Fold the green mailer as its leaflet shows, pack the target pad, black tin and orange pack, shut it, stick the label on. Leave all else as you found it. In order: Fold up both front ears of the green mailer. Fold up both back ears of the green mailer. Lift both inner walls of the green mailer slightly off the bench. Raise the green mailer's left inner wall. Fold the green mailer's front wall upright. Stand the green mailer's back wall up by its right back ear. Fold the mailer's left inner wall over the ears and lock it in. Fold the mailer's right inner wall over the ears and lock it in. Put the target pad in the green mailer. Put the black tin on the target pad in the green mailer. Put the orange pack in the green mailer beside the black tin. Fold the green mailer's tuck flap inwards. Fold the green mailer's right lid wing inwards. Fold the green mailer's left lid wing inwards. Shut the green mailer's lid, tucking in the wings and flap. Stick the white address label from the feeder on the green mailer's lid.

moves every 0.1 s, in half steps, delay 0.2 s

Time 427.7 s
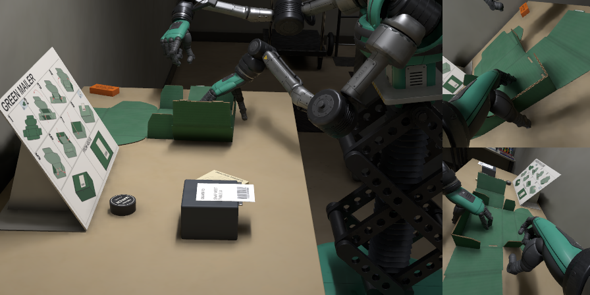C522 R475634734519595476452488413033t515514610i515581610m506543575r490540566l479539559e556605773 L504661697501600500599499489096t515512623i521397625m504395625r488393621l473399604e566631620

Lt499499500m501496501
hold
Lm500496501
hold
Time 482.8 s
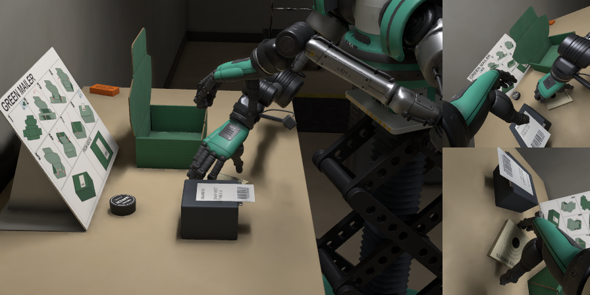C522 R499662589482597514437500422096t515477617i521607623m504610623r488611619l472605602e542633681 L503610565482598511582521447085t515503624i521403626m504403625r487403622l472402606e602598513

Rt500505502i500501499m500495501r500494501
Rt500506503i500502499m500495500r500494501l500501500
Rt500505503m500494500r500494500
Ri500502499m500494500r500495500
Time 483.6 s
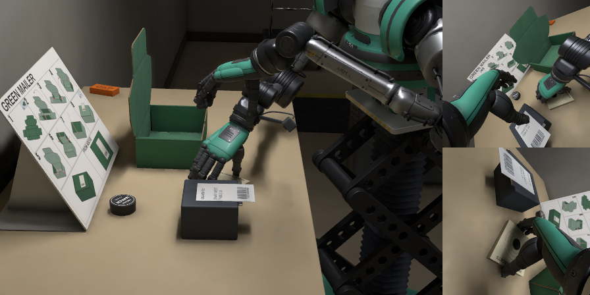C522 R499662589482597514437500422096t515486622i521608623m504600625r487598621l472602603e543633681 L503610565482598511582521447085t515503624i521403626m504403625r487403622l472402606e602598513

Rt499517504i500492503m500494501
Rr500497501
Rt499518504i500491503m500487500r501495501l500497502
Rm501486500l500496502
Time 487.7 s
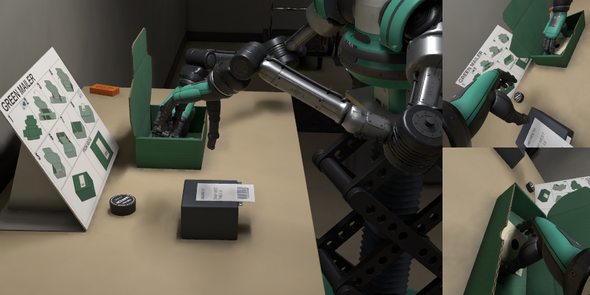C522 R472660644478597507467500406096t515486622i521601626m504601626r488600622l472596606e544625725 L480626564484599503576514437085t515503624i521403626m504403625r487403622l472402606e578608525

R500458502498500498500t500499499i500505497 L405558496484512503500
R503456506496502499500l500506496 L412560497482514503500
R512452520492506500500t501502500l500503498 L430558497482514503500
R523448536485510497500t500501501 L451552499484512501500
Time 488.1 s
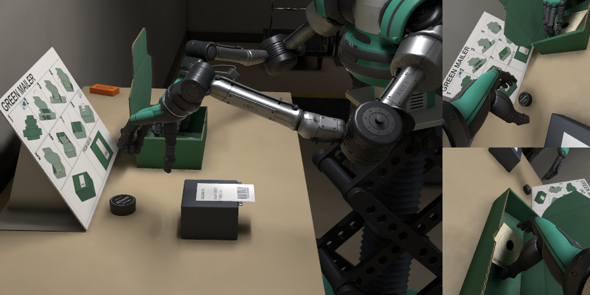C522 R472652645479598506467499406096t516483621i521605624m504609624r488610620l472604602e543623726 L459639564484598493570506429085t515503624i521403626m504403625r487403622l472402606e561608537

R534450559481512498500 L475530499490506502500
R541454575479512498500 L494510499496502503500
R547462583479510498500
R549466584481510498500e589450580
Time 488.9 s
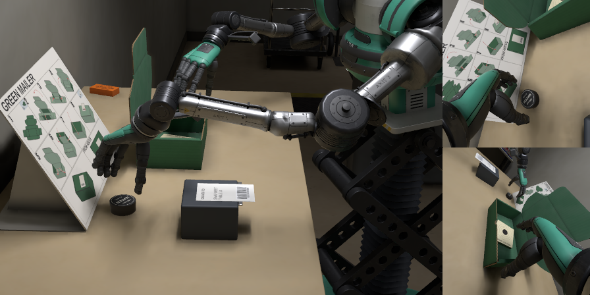C522 R487635670480597485454477414096t516484622i521605624m504610624r488610620l473605602e568611751 L450648563482597486564500423085t515503624i521403626m504403625r487403622l472402606e555607543

R542480581485510497500
R536484568489508498500
R520490541
R505498515
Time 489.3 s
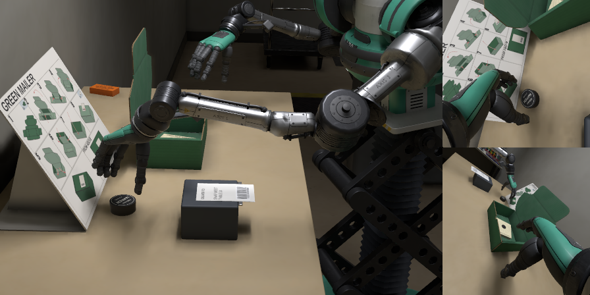C522 R497629687480594474448467422096t516484622i521605624m504610624r488610620l473605602e591617749 L450648563482597486564500423085t515503624i521403626m504403625r487403622l472402606e555607543

R499502504500500498500
hold
hold
hold
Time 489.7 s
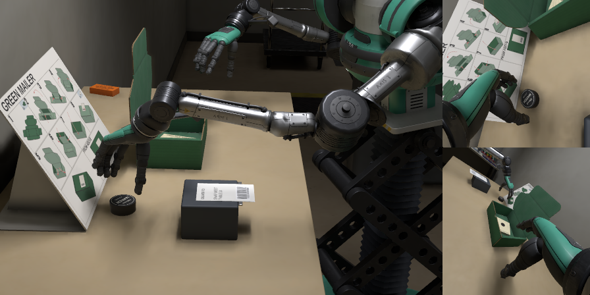C522 R499628692480594472446465423096t516484622i521605624m504610624r488610620l473605602e595619747 L450648563482597486564500423085t515503624i521403626m504403625r487403622l472402606e555607543

L500498500
L500496500
hold
hold
hold
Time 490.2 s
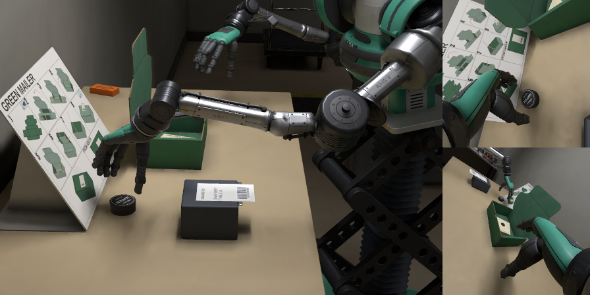C522 R499628692480594472446465423096t516484622i521605624m504610624r488610620l473605602e595619747 L450647563482597486564500423085t515503624i521403626m504403625r487403622l472402606e555607543

L500518500t500493500i500504500m500505500r500505500l500504502
L500536500
L500546502500500498500t500494500i500504500m500505500r500505500l500504502
L500544502t500494500i500504500m500505500r500505500l500504502
L498542502t500494500i500504500m500505500r500505500l500504502
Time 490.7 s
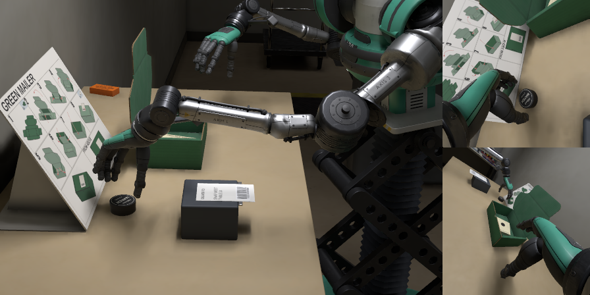C522 R499628692480594472446465423096t516484622i521605624m504610624r488610620l473605602e595619747 L450652563482597486564500423075t515497624i521407626m504408625r487407622l472406607e555608545

L500538500t500494500i500504500m500505500r500505500l500505501
L500524502t500495500i500504500m500505500r500505500l500505500
L500508500500502500500t500495500i500504500m500505500r500505500l500505500
Lt500496500i500504500m500505500r500505500l500505500
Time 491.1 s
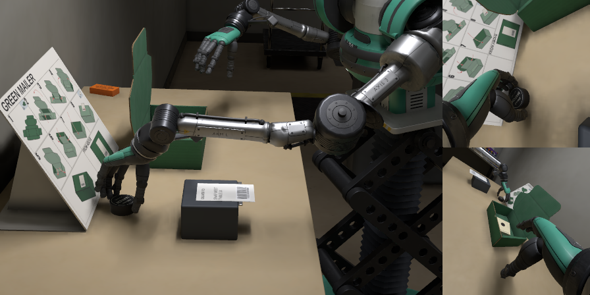C522 R499628692480594472446465423096t516484622i521605624m504610624r488610620l473605602e595619747 L450661563483597485564500423063t515491624i521412626m504414625r487413622l472412609e554610547

Lt500496500i500505500m500505500r500505500l500506500
Lt500496500i500505500m500505500r500505500l500505500
Lt500501500i500505500m500505500r500505500l500505500
Li500505500m500499500r500505500l500506500
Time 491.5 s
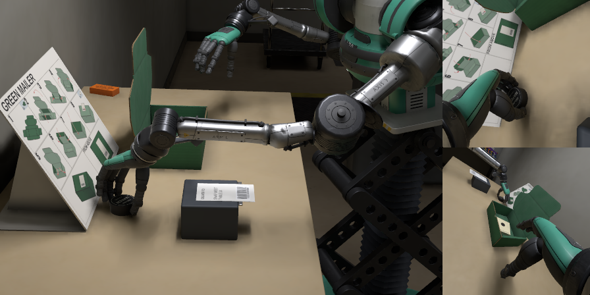C522 R499628692480594472446465423096t516484622i521605624m504610624r488610620l473605602e595619747 L450661563483597486563500423053t515486624i521416625m504420625r487420622l472419609e554610547

Li500505500m500499500r500505500l500505500
Li500505500r500505500l500505500
Li500505500r500505500l500505500
Lt500498500i500501500m500501500r500499500l500498500
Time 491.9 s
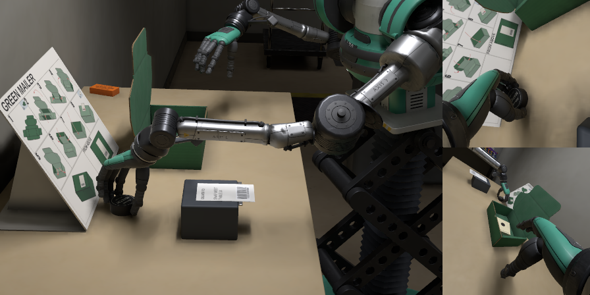C522 R499628692480594472446465423096t516484622i521605624m504610624r488610620l473605602e595619747 L450661563483597486563500423052t515488624i521421626m504420625r487426622l472426609e554610547

Lt501489499i500504499m500503499r500498500
Lt501481498i500508499m500505499
Lt501477497i500512498m500506499
L500498500t501480497
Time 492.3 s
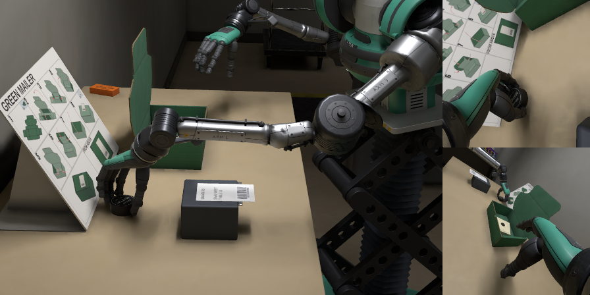C522 R499628692480594472446465423096t516484622i521605624m504610624r488610620l473605602e595619747 L450661563483597486564500423048t515484624i521422625m504421625r487427622l472425609e554610547

L500482500t501479496i500515497m500509498r500502500l500502500
L503464504
L511454516500504500500i499515498
R502500500 L523456532500508500500
L535456552500512502500t501478496r501503499
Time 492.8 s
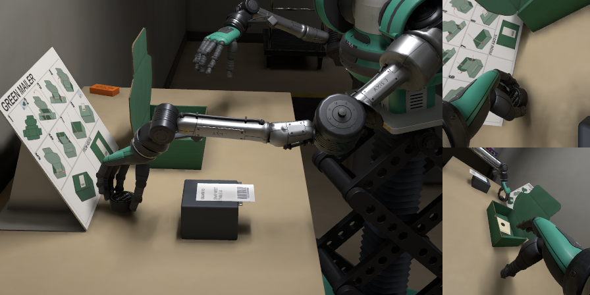C522 R499628692480594472446466423096t516484622i521605624m504610624r488610620l473605602e595619747 L450657564483597486563500423047t515484624i521423625m504421625r487428622l473426609e555610545

L544454571502516502500
L546456581502518500500e513504485
L546460587500518500500
L542466592500518500500
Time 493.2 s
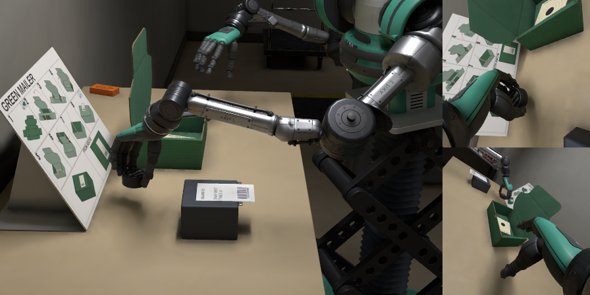C522 R499628692480594472446465423096t516484622i521605624m504610624r488610620l473605602e595619747 L458647577481597488555501417047t515484624i521423626m504421625r488428621l473427609e559611542

R500498500 L539470594502520500500
L535474597500522500500
L531478598500522502500
L528486601500522500500
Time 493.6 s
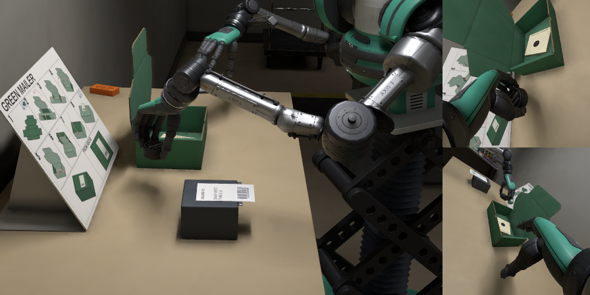C522 R499628692480594472446465423096t516484622i521605624m504610624r488610620l473605602e595619747 L467641596479597491543501410047t515484624i521423626m504422625r488428621l473427609e558612544

L524494601500524500500
L518504602500528500500
L511514598500530500500
L506528584500528500500
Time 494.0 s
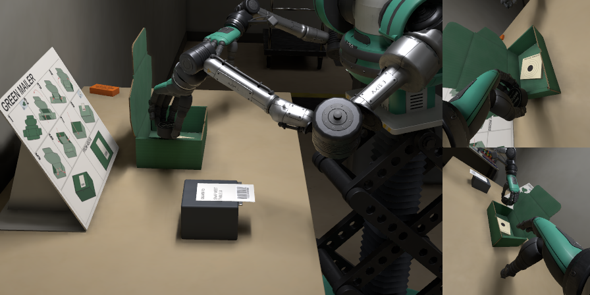C522 R499628692480594472446466423096t516484622i521605624m504610624r488610620l473605602e595619747 L473639619477597494526500403047t515484624i521423626m504422625r488428621l473427609e552613553

L504540571500526498500
L501546547500520498500
L499546527502512498500
L500542510502506500500
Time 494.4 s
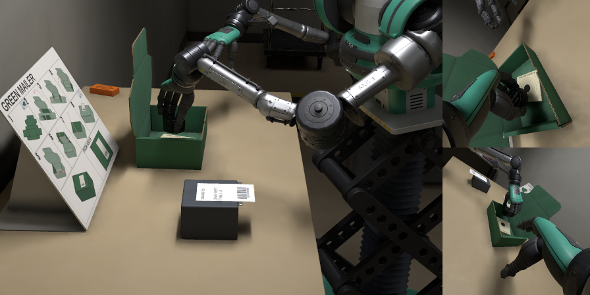C522 R499628692480594472446466423096t516484622i521605624m504610624r488610620l473605602e595619747 L474646636477597498505499400047t515484624i521423626m504422625r488428621l473427609e548613565

L500536502
L502528500
L500520500t500478496m501507499r500501500
L500510500
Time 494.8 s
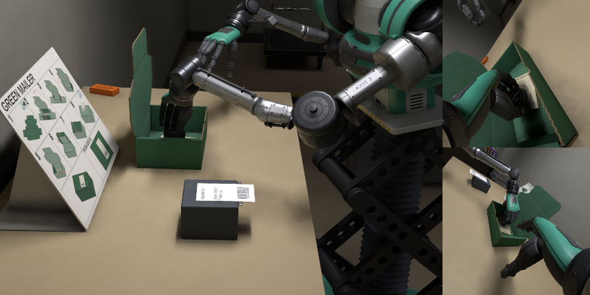C522 R499628692480594472446466423096t516484622i521605624m504610624r488610620l473605602e595619747 L473655639478598500501500400047t515484624i521423626m504422625r488428621l473427609e549616567

hold
hold
R492504530502508500500t500507503i500494501m500494502r500494502l499495503 Lt500489498i500507499m500504499r500501500
R484508564502516498500t499513503i500488501m500489502r500489502l499491505 Lt501500500i500501500m500501500r500501500
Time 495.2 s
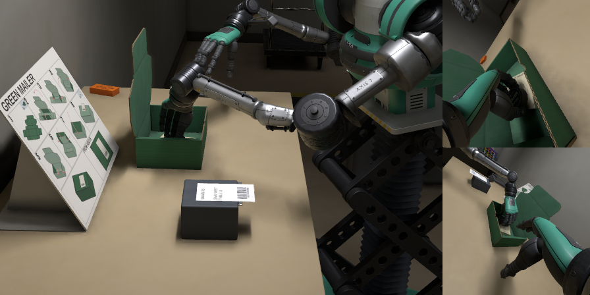C522 R499628692480594472446465423096t516484622i521605624m504610624r488610620l473605602e595619747 L473657639478597500501500400047t515484624i521423626m504421625r488428622l473427609e549616567

R480510585503520495500i500490500m500488501r500489501l500490505 Lt500501500i500499500m500499500r500499500l500499500
R477512598503522495500t500509501i500494499m500489500r500489500l500496502e507492503 L500498500t500501500i500498500m500498500r500498500l500498500
R475512603503522495500i500500499m500495500r500495500l500496502 Lt500501500i500497500m500497500r500497500l500497500
R475512603505524495500t500504500i500498500m500495500r500495500 L500494500t500502500i500497500m500497500r500497500l500496500
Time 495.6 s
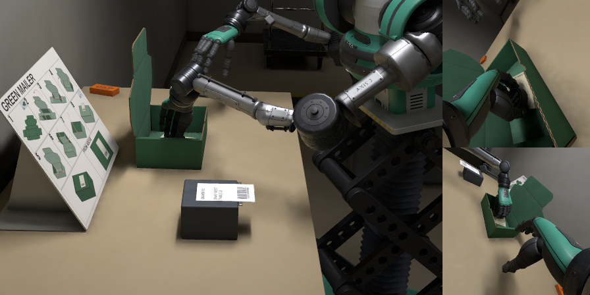C522 R496630707479595476436468430083t515496625i521592626m504598625r488599622l472595607e597619747 L473657639478597500501500400051t515487624i521422626m504420626r487427622l473426609e549616567

R474514605505524495500t500503500m500496500r500496500 L502478500t500507500i500492500m500492500r500487500l500488500
R474512605506524497500t500499500i501500500m500499500 L500458500500498500500m500494500r500487500l500488500
R473512603506524497500t500504500i500497500m500499500 L502452498502494500500m500497500l501493500
R475512603505524495500t500501500i501500500m500499500e485484515 L503452493504488499500
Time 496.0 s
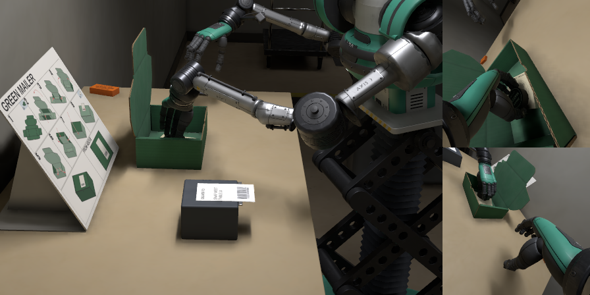C522 R490633730479596481424472442074t515501625i521590626m504591625r488592621l472592608e596617748 L474653639478597500501500400062t515491624i521415626m504414626r487418622l472416609e549615566

R475512603505524495500t500502500i500499500e481480518 L507452482506478497500l500498500
R475512601506524497500t500507500i500496500m500497500e477482517 L513452473509470496500
R477510590506520497500t500501500i500499500m500499500e476484513 L521454459511466496500e526506448
R482508573504516497500t500499500i500502500e478486511 L526454448511464496500e531506441
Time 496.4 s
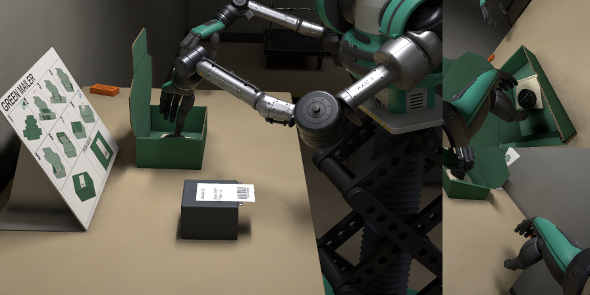C522 R485636753480597488414477455072t515503625i521589626m504590625r488591622l472592608e592614752 L475643636479598501514504401066t515494624i521413626m504413626r487412622l473411609e550615561

R490504541504510499500m500501500 L529452439511466496500
R496500513502504500500 L532454435511466496500
R500498500 L535452428511466496500
L538452423511466494500
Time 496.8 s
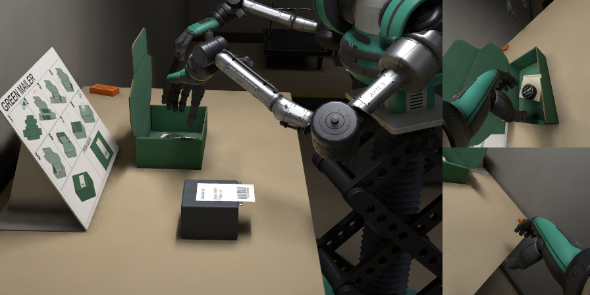C522 R482638766481598492409479464071t515504625i521590626m504590625r488591622l472592608e588612753 L481633625481598504540512409067t515494624i521413626m504413626r487412622l473410609e558616548

L538450421511466494500
L537450419511464496500
L539450419511464496500
L541452421511466494500
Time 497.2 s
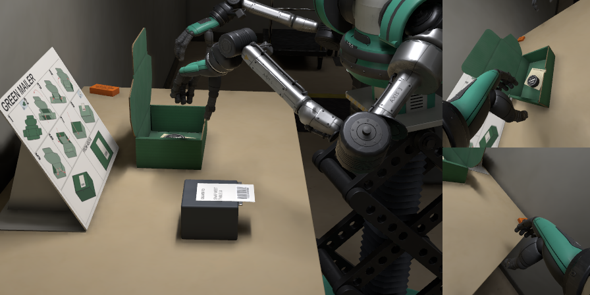C522 R482638766481598492409479464071t515504625i521590626m504590625r488591622l472592608e589612753 L489622608482598508563518424067t515494624i521413626m504413626r487412622l473410609e570616535

L537456430509470494500
L530464443507476495500
L518480466504486497500
hold
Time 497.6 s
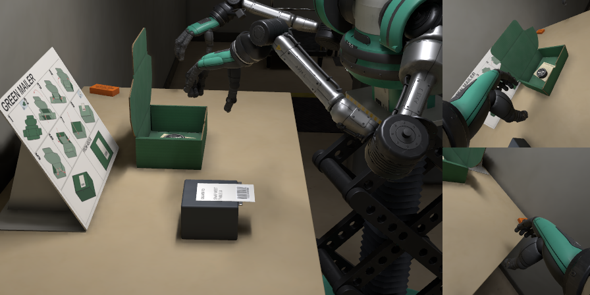C522 R482638766481598492409479464071t515504625i521590626m504590625r488591622l472592608e589612753 L497612592482598511580521443067t515494624i521413626m504413626r487412622l473410609e581612526

hold
hold
hold
B500500501
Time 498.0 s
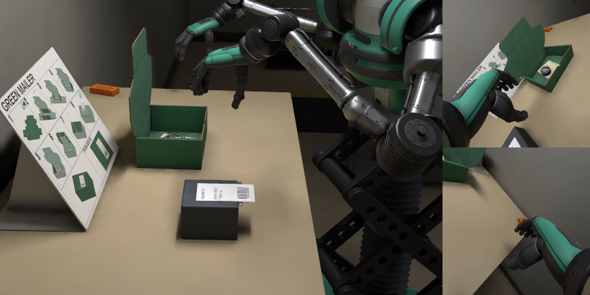C522 R482638766481598492409479464071t515504625i521590626m504590625r488591622l472592608e589612753 L499610589482598511582521447067t515494624i521413626m504413626r487412622l473410609e582612525

B498496508
B494489520
B490480535
B486473548
